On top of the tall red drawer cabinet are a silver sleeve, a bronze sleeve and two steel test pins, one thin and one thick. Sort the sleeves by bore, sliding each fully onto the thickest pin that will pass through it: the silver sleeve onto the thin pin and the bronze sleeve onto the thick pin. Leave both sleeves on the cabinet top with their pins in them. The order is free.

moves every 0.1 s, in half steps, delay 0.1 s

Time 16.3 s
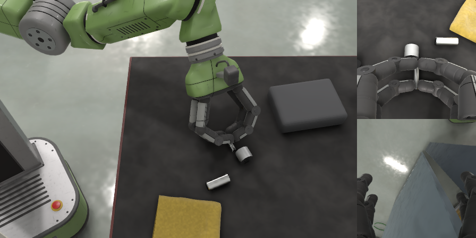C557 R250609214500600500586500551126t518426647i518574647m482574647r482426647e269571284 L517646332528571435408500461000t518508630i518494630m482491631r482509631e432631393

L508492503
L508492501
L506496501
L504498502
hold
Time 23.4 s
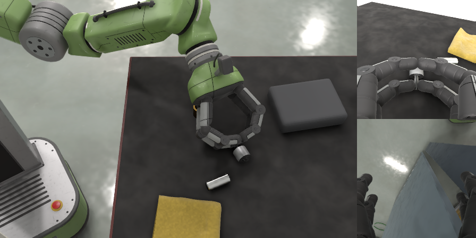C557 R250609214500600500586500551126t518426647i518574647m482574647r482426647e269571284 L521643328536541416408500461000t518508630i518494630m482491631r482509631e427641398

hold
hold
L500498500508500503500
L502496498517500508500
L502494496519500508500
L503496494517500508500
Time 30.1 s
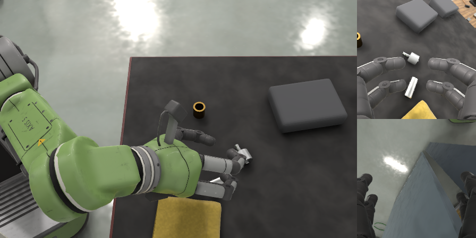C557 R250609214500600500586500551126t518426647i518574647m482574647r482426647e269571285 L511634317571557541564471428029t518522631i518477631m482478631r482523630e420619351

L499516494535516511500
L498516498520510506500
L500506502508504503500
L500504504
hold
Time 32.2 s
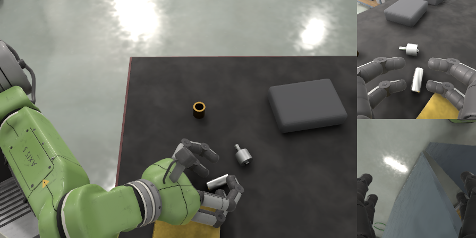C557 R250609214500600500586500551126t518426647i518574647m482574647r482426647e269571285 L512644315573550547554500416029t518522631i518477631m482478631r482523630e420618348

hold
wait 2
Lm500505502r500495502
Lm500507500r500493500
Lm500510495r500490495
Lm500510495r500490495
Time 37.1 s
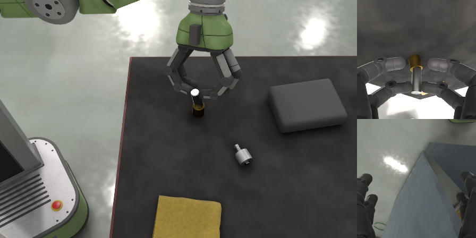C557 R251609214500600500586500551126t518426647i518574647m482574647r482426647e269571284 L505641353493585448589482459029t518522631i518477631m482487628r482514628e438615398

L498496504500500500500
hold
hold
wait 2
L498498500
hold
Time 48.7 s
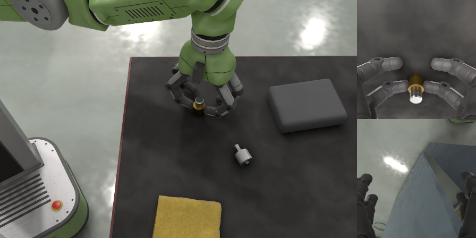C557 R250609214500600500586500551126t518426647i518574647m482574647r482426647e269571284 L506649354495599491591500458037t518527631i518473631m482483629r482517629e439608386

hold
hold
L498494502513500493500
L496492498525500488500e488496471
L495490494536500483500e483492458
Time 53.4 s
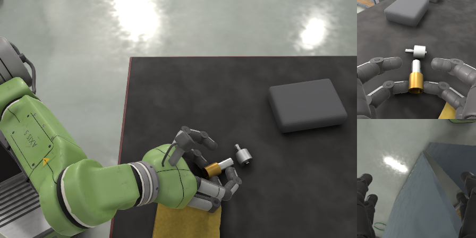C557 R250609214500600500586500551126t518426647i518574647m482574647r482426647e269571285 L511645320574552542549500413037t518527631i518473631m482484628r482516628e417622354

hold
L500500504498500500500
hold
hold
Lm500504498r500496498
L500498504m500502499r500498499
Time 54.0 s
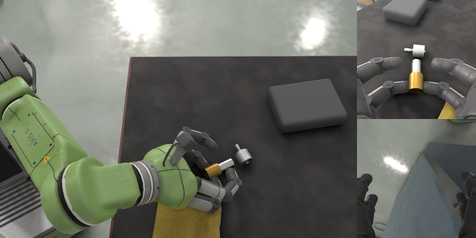C557 R250609214500600500586500551126t518426647i518574647m482574647r482426647e269571285 L512645320574553541548500412037t518527631i518473631m482484628r482516628e417623355

Lm500499500r500501500
Lt500502500i500498500r500501500
Lt500503500i500497500m500498500r500502500
Lm500498500r500502500
Lt500501500i500500499
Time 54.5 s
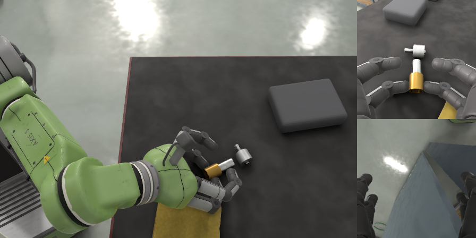C557 R250609214500600500586500551126t518426647i518574647m482574647r482426647e269571285 L512645320574553541548500412040t518528631i518472631m482482628r482518628e417623355

Lt500499500i500502500m500496501r500504501
Lt500498500i500503500m500494501r500506501
Lt500497500m500494502r500506502
hold
hold
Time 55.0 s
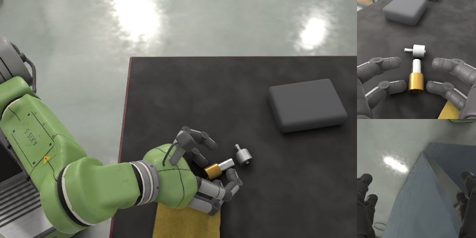C557 R250609214500600500586500551126t518426647i518574647m482574647r482426647e269571285 L512645320574553541548500412038t518527631i518473630m482477629r482523629e417623355

L502498504
L505498506
L513496511
L521496516
L529498518
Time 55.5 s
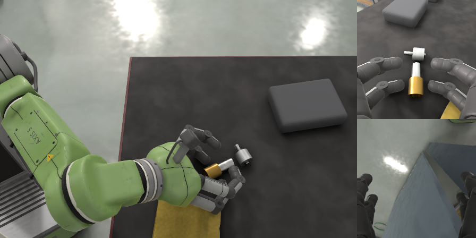C557 R250609214500600500586500551126t518426647i518574647m482574647r482426647e269571285 L513644320574553541548500412036t518526631i518474630m482475630r482525630e418622355

L528500520
L525500518
L517502513
L511502511
hold
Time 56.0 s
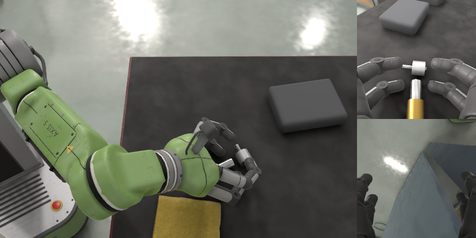C557 R250609214500600500586500551126t518426647i518574647m482574647r482426647e269571285 L520645324574553541548500413036t518526631i518474630m482475630r482525630e422620356

hold
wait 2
L502498504t500496500i500503500m500502500r500498500
L503498506t500497500
Lt500495498i500507498m500506498r500494498
L502500504t500501500i500501500m500501500r500499500
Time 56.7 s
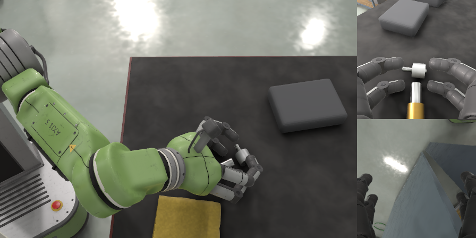C557 R250609214500600500586500551126t518426647i518574647m482574647r482426647e269571285 L520644324574553541548500412031t518523631i518476630m482476630r482524630e422620356

Lt500497499i500505498m500505498r500495498
Lt500501501i500499501m500499501r500501501
Li500501500m500503501r500497501
Lm500503502r500497502
Lt500501500m500507497r500493497
Lm500507497r500493497
Lm500507497r500493497
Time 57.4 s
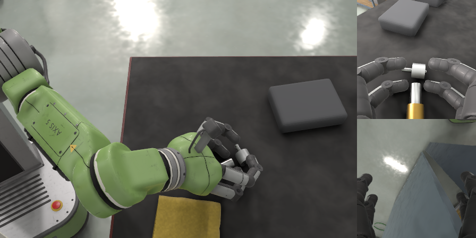C557 R250609214500600500586500551126t518426647i518574647m482574647r482426647e269571285 L521645324574553541548500412028t518523630i518479630m482482630r482518630e422620356

Lm500506496r500494496
Lm500506496r500494496
hold
Lm500506497r500494497
hold
hold
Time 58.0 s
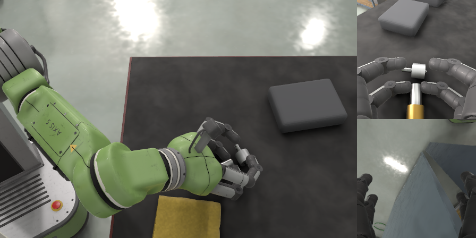C557 R250609214500600500586500551126t518426647i518574647m482574647r482426647e269571285 L521645324574553541548500412028t518523630i518479630m482486627r482514627e422620356

L498498502
L494498501
L490496499
L488498497
L488498497
L488498497
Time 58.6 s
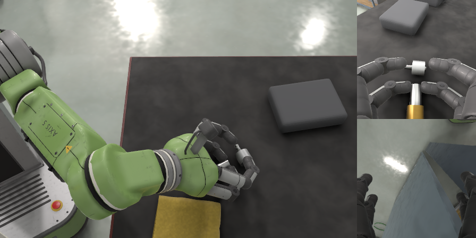C557 R250609214500600500586500551126t518426647i518574647m482574647r482426647e269571285 L519644323574553541548500412028t518523630i518479630m482486627r482514627e421621356

L490498499
L492498501
hold
hold
hold
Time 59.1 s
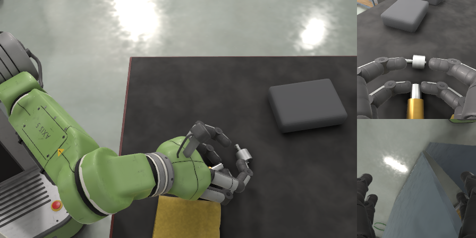C557 R250609214500600500586500551126t518426647i518574647m482574647r482426647e269571285 L516644322574553541548500412028t518523630i518479630m482486627r482514627e420621356

L500502502
L500504502
L498504502
L496504502
L494502499
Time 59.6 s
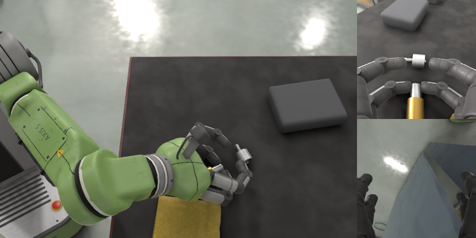C557 R250609214500600500586500551126t518426647i518574647m482574647r482426647e269571285 L516645322574553541548500412028t518523630i518479630m482486627r482514627e420621355

L490502499
L490502499
L492502499
L496502502
hold
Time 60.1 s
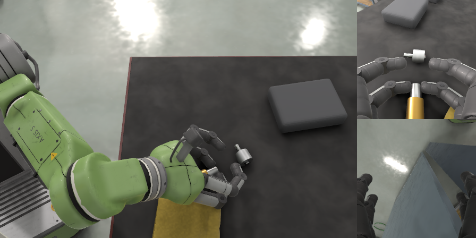C557 R250609214500600500586500551126t518426647i518574647m482574647r482426647e269571285 L514645321574553541548499412028t518523630i518479630m482486627r482514627e419622355

hold
Lm500505498r500495498
Lm500502499r500498499
Lm500499500r500501500
Li500502500m500499500r500501500
Lm500501500r500499500
L505498506m500501500r500499500
L511496511
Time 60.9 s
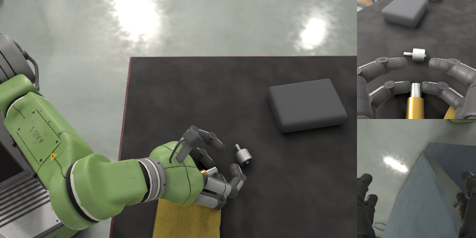C557 R250609214500600500586500551126t518426647i518574647m482574647r482426647e269571285 L514645321574553541548500412027t518523630i518480630m482485627r482515627e419622355

L517496513
L517496513
Lm500502499
L504498504r500498499
hold
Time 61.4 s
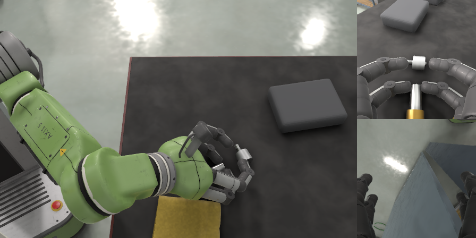C557 R250609214500600500586500551126t518426647i518574647m482574647r482426647e269571285 L517644323574553541548500412026t518523630i518481630m482486628r482514627e420621356

hold
L498500504
L494502501
L490502499
L488500497
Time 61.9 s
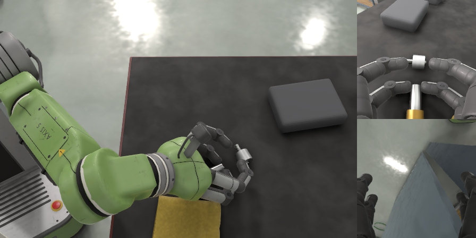C557 R250609214500600500586500551126t518426647i518574647m482574647r482426647e269571285 L517645322574553541548500412026t518523630i518481630m482486627r482514627e420621356

L488500497
L486500495
L486500497
L488500497
L492500499m500502499
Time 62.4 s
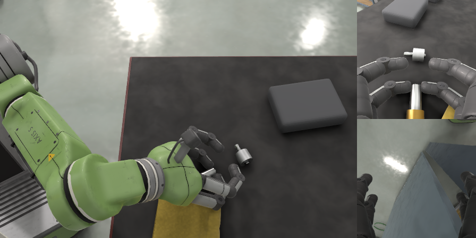C557 R250609214500600500586500551126t518426647i518574647m482574647r482426647e269571285 L513645320574553541548500412026t518523630i518481630m482486627r482514627e418622355

L494500499
L496500502
hold
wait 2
Lt500505500i500495500m500496500r500504500
Lt500509502i500489501m500485502r500515502
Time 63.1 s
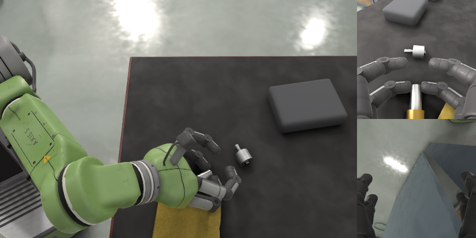C557 R250609214500600500586500551126t518426647i518574647m482574647r482426647e269571285 L512645320574553541548500412026t518523630i518481630m482486627r482514627e418622355

Lt500512504i500484506m500475508r500525508
Lt500510507i500486508m500479510r500521510
Lm500488508r500512508
Li500496503
Lm500498503r500501502
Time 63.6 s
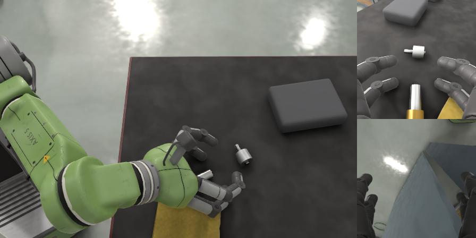C557 R250609214500600500586500551126t518426647i518574647m482574647r482426647e269571285 L512644320574553541548500412057t518537637i518464637m482464636r482537636e418622354

Li500499500m500497502
Lr500501501
hold
L502502504m500497501
L502494504
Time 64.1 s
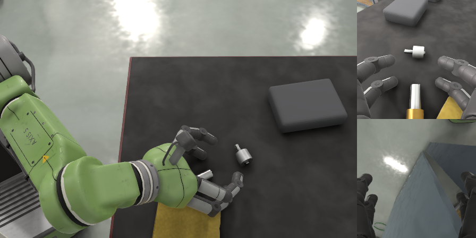C557 R250609214500600500586500551126t518426647i518574647m482574647r482426647e269571285 L512644319574553541548500412059t518537638i518463638m482463638r482538638e418622354

L501486506m500497501
L501474506m500499500r500499500
L498466504496498502500m500501499r500499499
L496456504488494503500m500502499
L494460505474486504500
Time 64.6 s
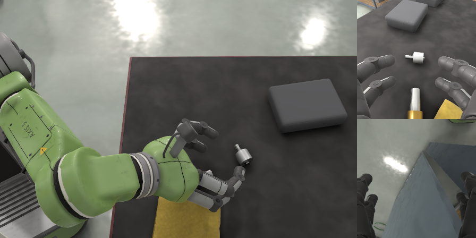C557 R250609214500600500586500551126t518426647i518574647m482574647r482426647e269571285 L512638320574554540549498413059t518537638i518463638m482462638r482537638e418620354

L493474507455476508500
L493484509445468511500
L493494509443462515500
L491500509444458517500
L489500507446456520500
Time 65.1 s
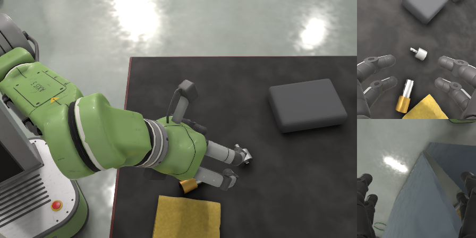C557 R250609214500600500586500551126t518426647i518574647m482574647r482426647e269571285 L509634320558576529571470437059t518537638i518463638m482462638r482537638e422612356

L487504507450454522500
L488504505452450522500
L488508503456448524500
L486508501457448528500
L486508501461448531500e531466519
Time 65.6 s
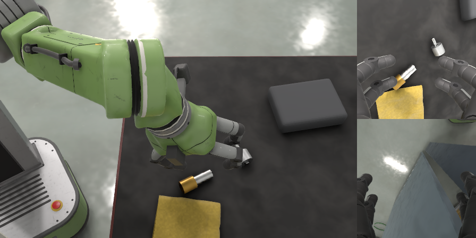C557 R250609214500600500586500551126t518426647i518574647m482574647r482426647e269571285 L505636320531594512595470490059t518537638i518463638m482462638r482537638e429601361

L486510501465446531500e533482517
L486512501469448532500e533488515
L486512499475452530500e529488515
L488514499482462527500e523494510
L490518499488474519500e516504505
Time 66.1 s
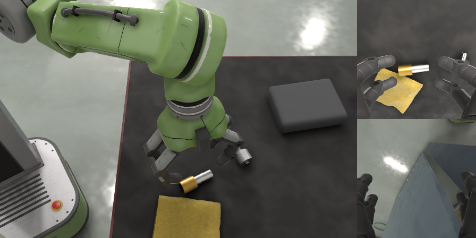C557 R250609214500600500586500551126t518426647i518574647m482574647r482426647e269571285 L501639318503600492592500539059t518537638i518463638m482462638r482537638e436595366

L494516501493484511500e510508503
Le504504498
hold
hold
L498500504
Lt500502503i500497504m500497504r500503504
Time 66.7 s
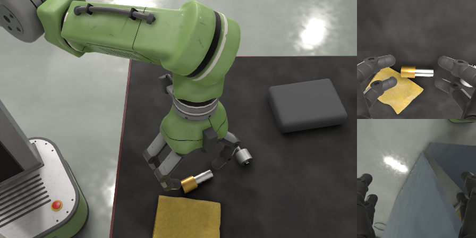C557 R250609214500600500586500551126t518426647i518574647m482574647r482426647e269571285 L499642318497599488587509548059t518537638i518463638m482462638r482537638e438596367

L500500502504500504500t500502504
L500500502507500509500r500503504
L502502502509502511500
L500506504509502511500i500500501e522466482
L497510506t500501500
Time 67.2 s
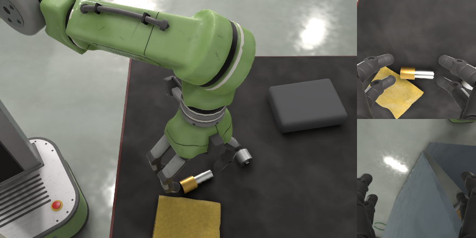C557 R250609214500600500586500551126t518426647i518574647m482574647r482426647e269571285 L500643318490599494587512548064t518539642i518459642m482459642r482541642e441591365

L496514506502500502500e504512494
L496512506e500514496
L498506504
L498502504
hold
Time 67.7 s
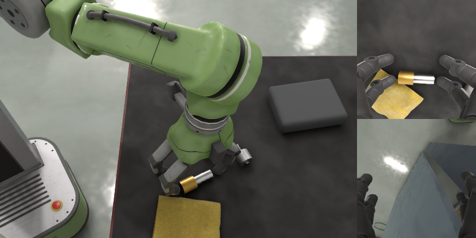C557 R250609214500600500586500551126t518426647i518574647m482574647r482426647e269571285 L500645318488599495587513548065t518540642i518459642m482459642r482541642e443591364

hold
hold
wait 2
L494498505
hold
hold
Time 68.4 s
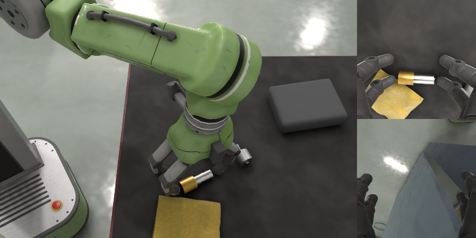C557 R250609214500600500586500551126t518426647i518574647m482574647r482426647e269571285 L500645318488599495587512548065t518540642i518459642m482459642r482541642e443591364

hold
L496502504500498500500t500498497i500503496m500503496r500497496
L494504503500494500500t500495493i500505493m500505493r500495493
L496506504m500505493r500495493
L496506504t500497496i500503495m500503495r500496495
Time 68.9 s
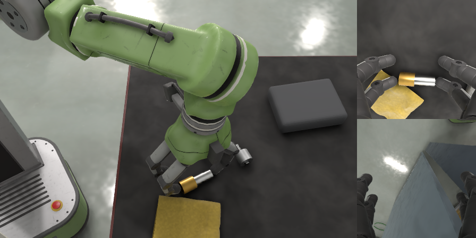C557 R250609214500600500586500551126t518426647i518574647m482574647r482426647e269571285 L499646318488599495586512550057t518537637i518464638m482464637r482537637e442592364

L498504504i500502497r500498497
Lt500499499
Lt500499502i500502500m500503500r500498500
Lt500497502i500508497m500509497r500492497
Lt500492500i500513495m500514495r500486495
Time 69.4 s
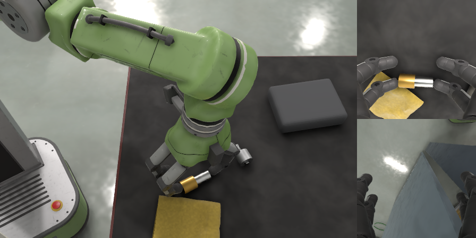C557 R250609214500600500586500551126t518426647i518574647m482574647r482426647e269571285 L499647318488599495586513550052t518535636i518467634m482466634r482534634e442593364

Lt500501499i500498500m500498500r500502500
Lt500502497r500506502
Lm500490503r500510503
Lm500496501r500504501
hold
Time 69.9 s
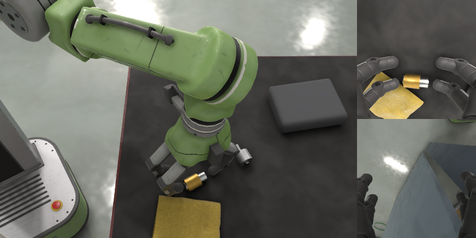C557 R250609214500600500586500551126t518426647i518574647m482574647r482426647e269571285 L499647318488599495586513550051t518534634i518467633m482466634r482534634e442593364

hold
L497500506t500496497i500502497m500503497r500497497
Lt500494497i500505497m500505497r500495497
L501502506
L503500506t500498499i500504499m500504499r500496499
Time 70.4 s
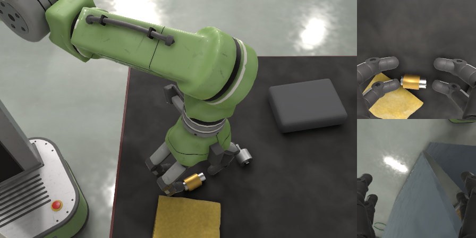C557 R250609214500600500586500551126t518426647i518574647m482574647r482426647e269571285 L499647318488599495586513550044t518529631i518469631m482469631r482531631e442593364

L503500508i500505500m500505500r500495500
L503498508t500497500
Lt500495500i500503499m500503499r500497499
Lt500491498i500506497m500507497r500494497
Lt500490496i500511494m500512494r500488494
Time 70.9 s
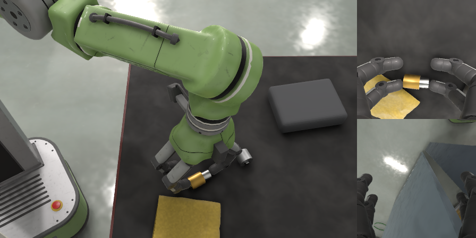C557 R250609214500600500586500551126t518426647i518574647m482574647r482426647e269571285 L500647319488599495586513550034t518525630i518475630m482473631r482526631e443592364

Lt500492497
Lt500506502i500496502m500499501r500500501
Lt500512504i500489505m500496502r500504502
L496502504t500514503i500486505m500492502r500508502
L494504503t500508501i500491502m500492502r500508501
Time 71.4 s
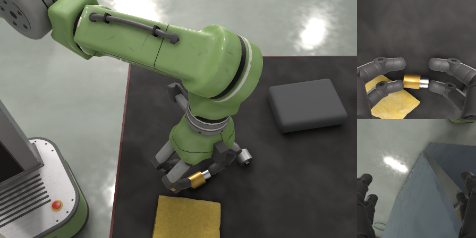C557 R250609214500600500586500551126t518426647i518574647m482574647r482426647e269571285 L500647319488599495586513550034t518526630i518476630m482473630r482527631e443592364

L490502501m500496500r500504500
L488500499m500500499r500500499
L488500499
L490498501r500499500
L496496504
